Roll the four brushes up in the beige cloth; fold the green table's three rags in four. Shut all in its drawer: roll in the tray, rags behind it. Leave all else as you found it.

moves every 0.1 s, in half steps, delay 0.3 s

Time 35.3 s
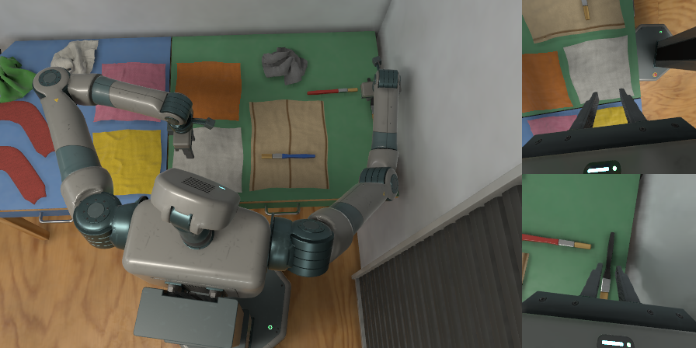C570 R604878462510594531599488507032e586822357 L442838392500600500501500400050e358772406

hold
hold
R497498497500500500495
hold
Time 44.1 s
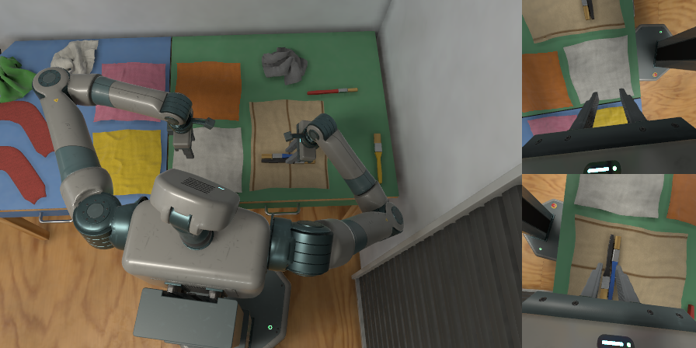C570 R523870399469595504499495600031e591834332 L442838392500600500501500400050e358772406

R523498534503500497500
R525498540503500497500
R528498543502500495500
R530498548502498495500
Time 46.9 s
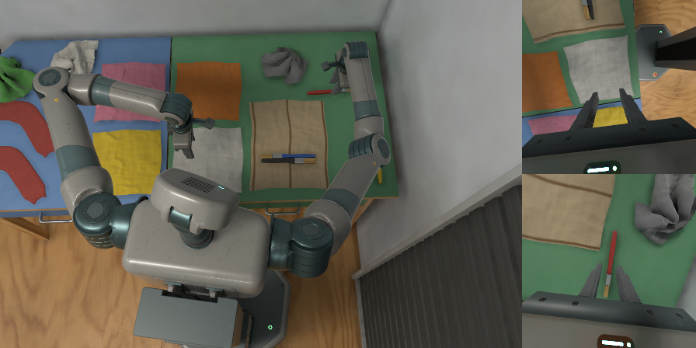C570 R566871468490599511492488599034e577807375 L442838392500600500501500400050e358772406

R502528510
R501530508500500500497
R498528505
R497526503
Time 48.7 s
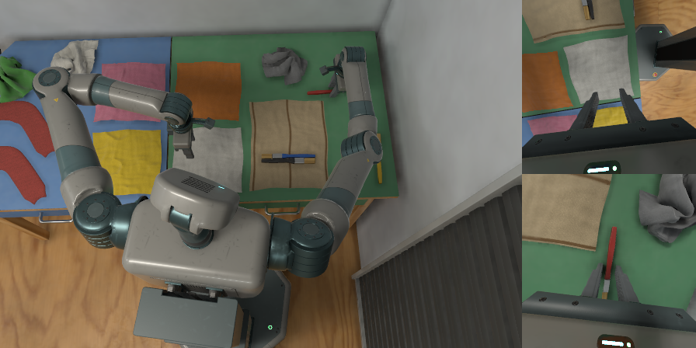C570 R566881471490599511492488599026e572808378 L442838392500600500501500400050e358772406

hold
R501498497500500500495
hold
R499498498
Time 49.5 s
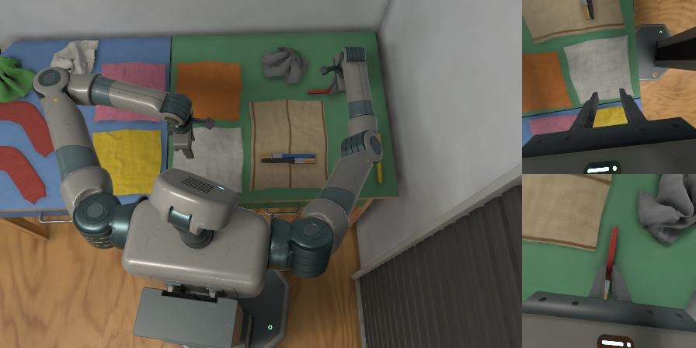C570 R566881471490599511492488599014e572808378 L442838392500600500501500400050e358772406

hold
R499498498
hold
hold
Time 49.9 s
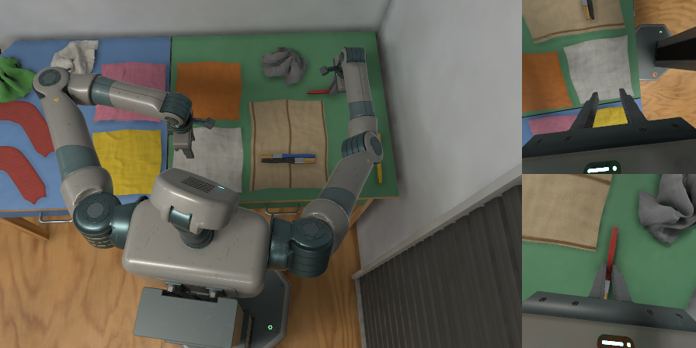C570 R566881471490599512492487599014e573808377 L442838392500600500501500400050e358772406

R498482496
R498466494
R496452491
R497450486
R496458484
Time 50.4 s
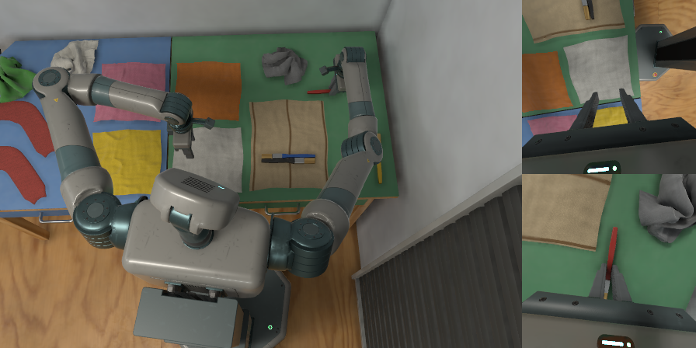C570 R566879471491599512492487599014e573808377 L442838392500600500501500400050e358772406

R494468481498500501500
R488478475
R482484466
R471488451
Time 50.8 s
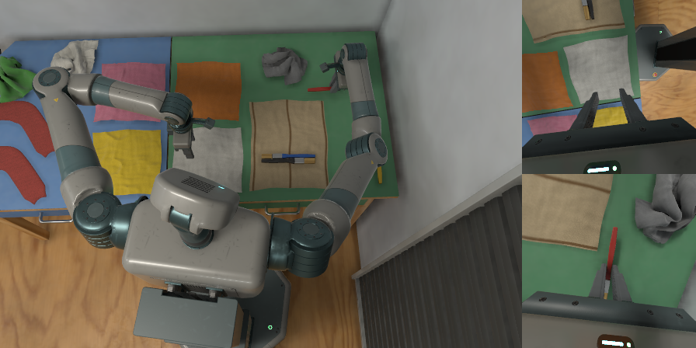C570 R565873469491599512492487599014e577808375 L442838392500600500501500400050e358772406

R461488436498502501500
R451490416
R442492405498504501500
R435494393
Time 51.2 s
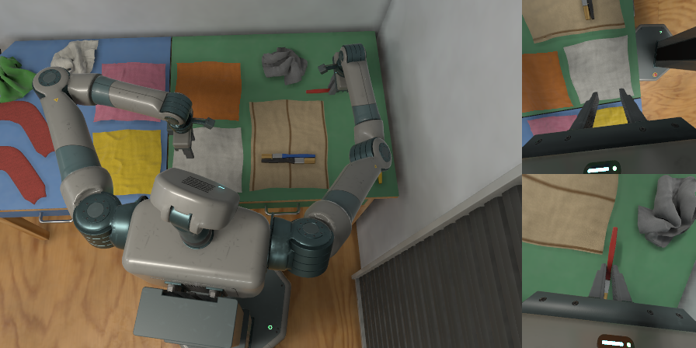C570 R561870462491599511492488599014e581811370 L442838392500600500501500400050e358772406

R428494387496504502500
R426494381
R422494378496504502500
R422494378496504502500e517528452
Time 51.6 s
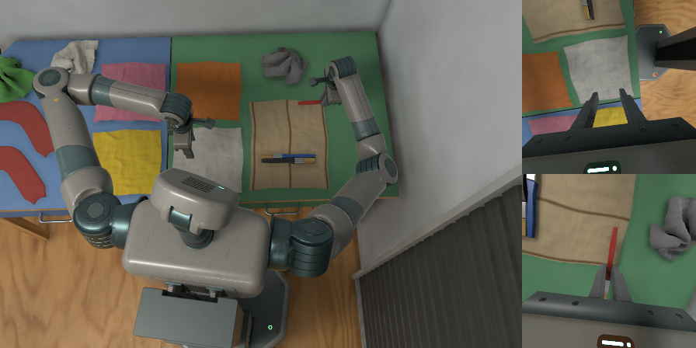C570 R553869448491599512494488599014e586819359 L442838392500600500501500400050e358772406

R423496380496504502500e520516459
R428496387e525500470
R433498394496502502500e523494478
R440498406496502502500e513498484
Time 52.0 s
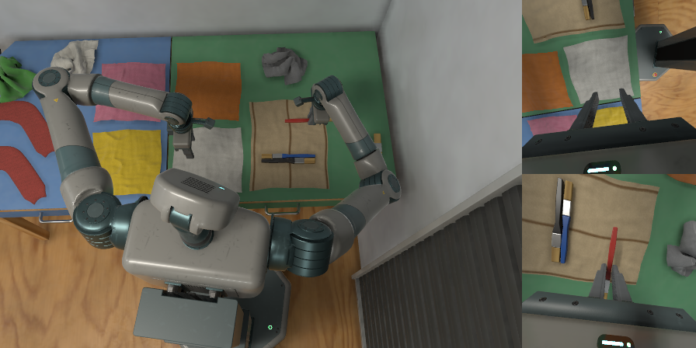C570 R539868426491599511497489599014e589824350 L442838392500600500501500400050e358772406

R448498420e509498490
R457498438496502502500e507494497
R470498454e508490503
R482500471e504492505
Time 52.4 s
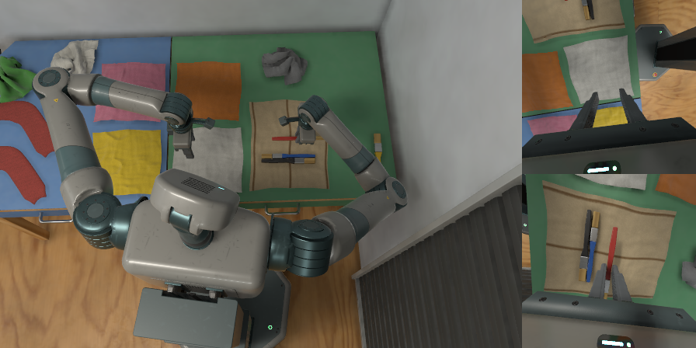C570 R529868412491599510498490599014e592824346 L442838392500600500501500400050e358772406

R489506483
R492512490
R495518493
R495522493
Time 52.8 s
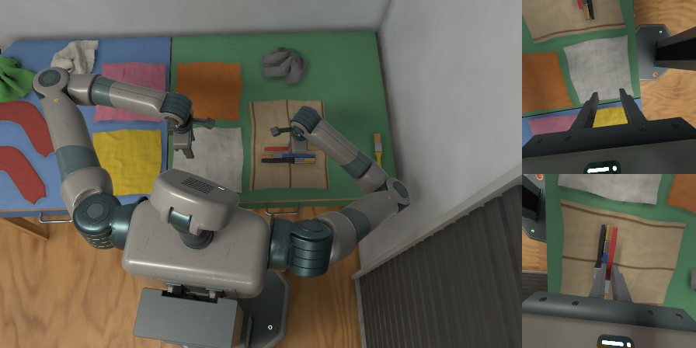C570 R524868405491599509499491600014e594823346 L442838392500600500501500400050e358772406

R496528495
R496530495
R498530496
R499522498
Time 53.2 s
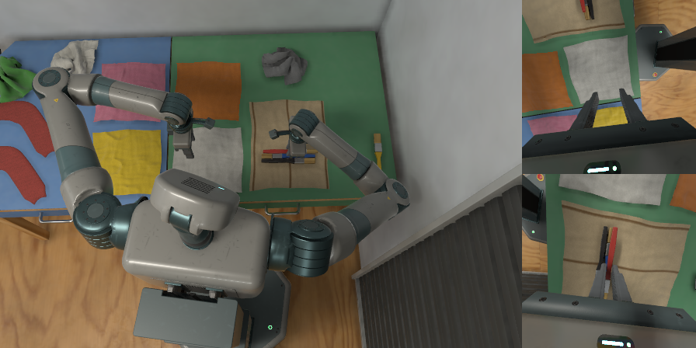C570 R524872404491599508499491600014e593824345 L442838392500600500501500400050e358772406

hold
hold
hold
hold
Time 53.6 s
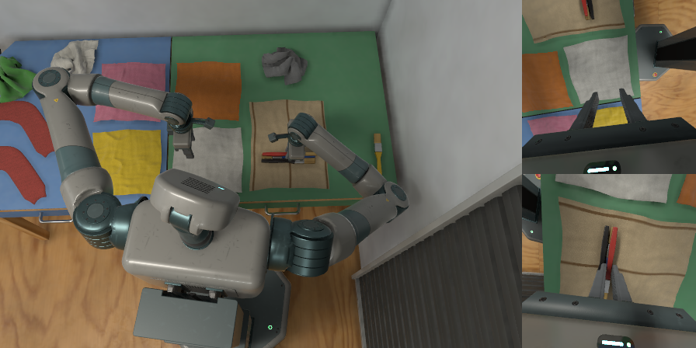C570 R523877403491599508499491600014e593826343 L442838392500600500501500400050e358772406

R499498498500500500514
hold
hold
hold
hold
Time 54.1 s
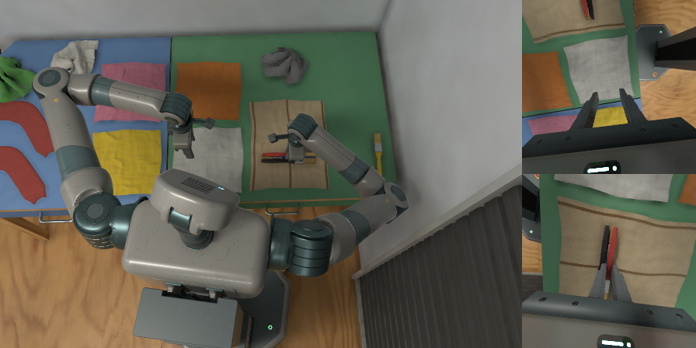C570 R523877403491599508499491600028e593826343 L442838392500600500501500400050e358772406

hold
Re488514496
Re471536486
R499498498e453558474
Re438568469
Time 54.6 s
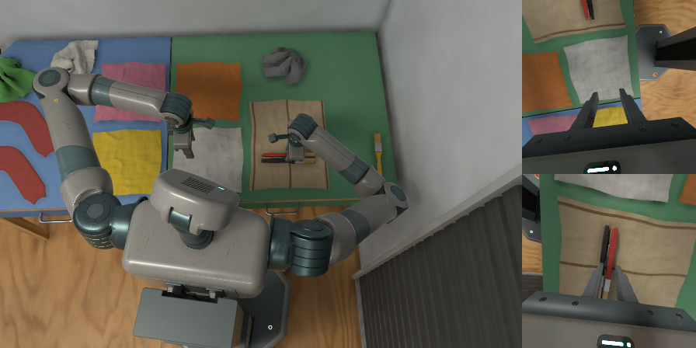C570 R523877403491599508499491600028e592826343 L442838392500600500501500400050e358772406

Re431570470
Re425570470
Re420566472
Re417562476
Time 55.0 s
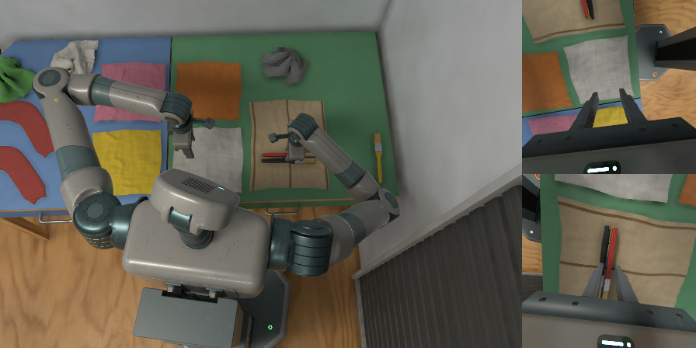C570 R523877404490599508499492600028e584836338 L442838392500600500501500400050e358772406

Re424550479
hold
hold
hold
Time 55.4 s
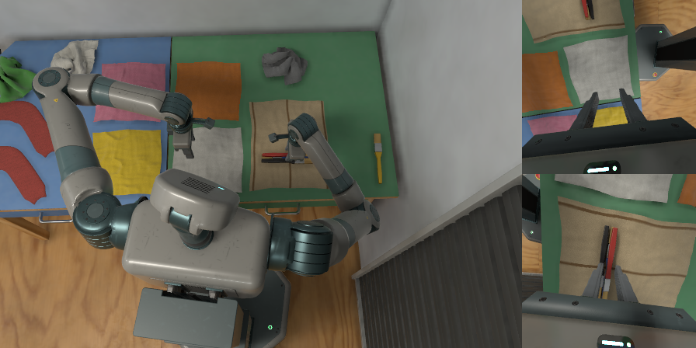C570 R523877404490599508499492600028e571847334 L442838392500600500501500400050e358772406

hold
R503474501507500506503e527488502
R506454504513502512500e556472499
R515450505515504515500e571466488
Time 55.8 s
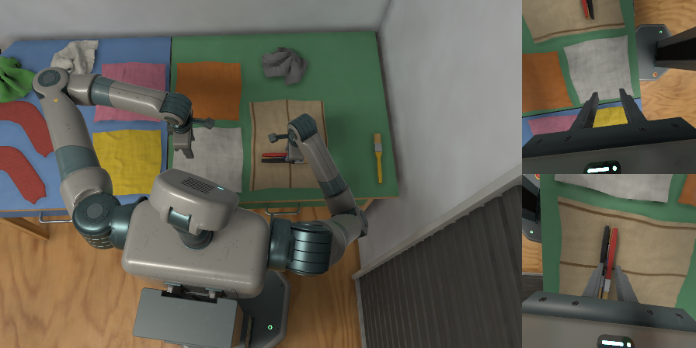C570 R523877403491599508499492600028e568848333 L442838392500600500501500400050e358772406

R524464505515508515500e567470479
R535480505512516513500e563472470
R545486505509522511500e563472464
R556488505507530512500e554476458
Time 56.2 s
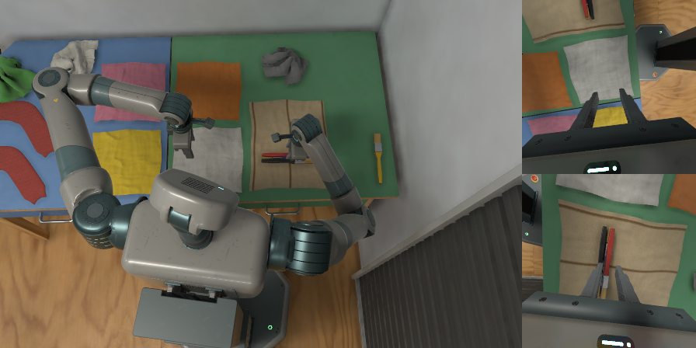C570 R525871404485598515501485599031e578844331 L442838392500600500501500400050e358772406

R564490504507536512503
R571494505505540511500
R576494506505544511500
R578494507502546510500
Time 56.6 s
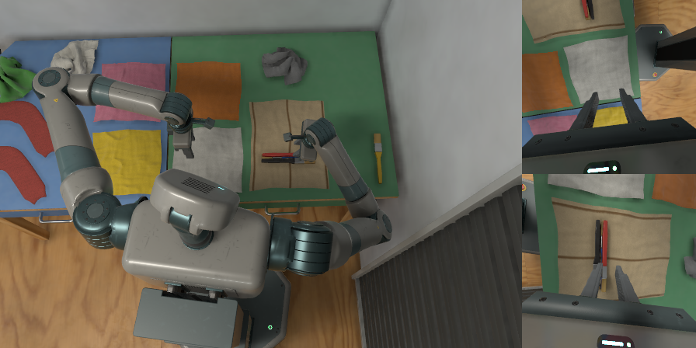C570 R532869406481596522515480597031e587840324 L442838392500600500501500400050e358772406

R578496505502546510500
R576496506503544507500
R573498505503542507500e505504465
R568498502502540506500e501506470
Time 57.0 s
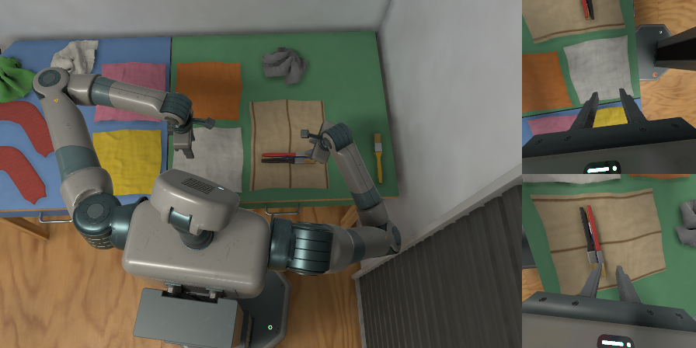C570 R545868407481594529540480590034e591839316 L442838392500600500501500400050e358772406

R565498501502538506500
R562498498502536506500
R562498498504536505500
R562498494502536504500
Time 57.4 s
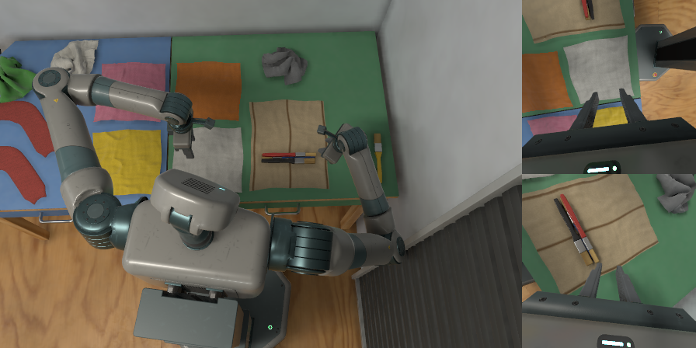C570 R557868408484593534561482577034e592840310 L442838392500600500501500400050e358772406

R564498493502536504500
R565498489502536504500
R565498489502536504500e496508474
R563498485502536504500
